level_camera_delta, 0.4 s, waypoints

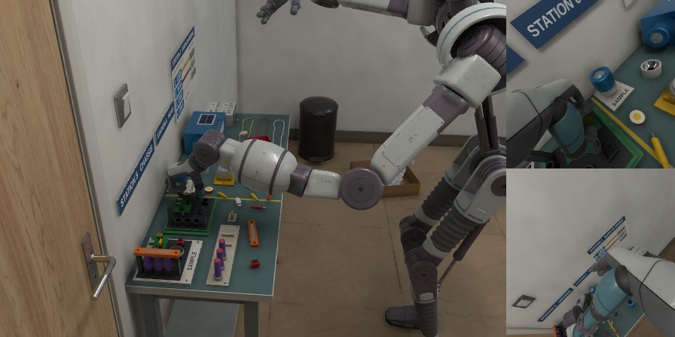R 70 434 1591, -53 51 -67, -62 30 72, 119, tips 21 -14 152, 30 130 154, 6 130 155. L -227 978 1417, 0 100 0, 91 0 -42, 17, tips 26 -32 134, 26 -84 135, 9 -55 85. Base. Camera 1807, 0 52 85, 100 1 0

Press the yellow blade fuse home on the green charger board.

R500500500 L513469493500495500495t499495500i500502500m500501508 B500500500
